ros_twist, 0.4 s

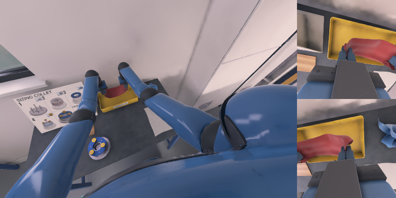R 747 -89 151, 19 6 -98, 3 -100 -5, 7. L 748 93 151, 19 -4 -98, 2 -100 5, 9. Base. Camera 97 -28 831, 54 -22 -81, -38 -92 0

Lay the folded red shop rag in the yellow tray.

right_twist: {linear: {x: 0.000, y: 0.001, z: -0.085}, angular: {x: 0.00, y: 0.00, z: 0.00}}
right_gripper: {position: 0.004}
left_twist: {linear: {x: 0.000, y: 0.001, z: -0.085}, angular: {x: 0.00, y: 0.00, z: 0.00}}
left_gripper: {position: 0.006}
cmd_vel: {linear: {x: 0.000, y: 0.000}, angular: {z: 0.000}}
